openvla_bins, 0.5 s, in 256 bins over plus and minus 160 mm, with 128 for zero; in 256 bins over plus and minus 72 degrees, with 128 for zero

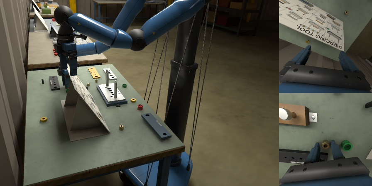R -498 -56 1555, -5 90 44, 64 37 -68, 38. L -309 -105 998, -5 89 44, 61 38 -69, 94. Base. Camera 691, 5 -89 -44

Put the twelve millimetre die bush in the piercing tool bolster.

128 129 129 128 128 128 0 128 128 128 128 128 128 255 128 128 128
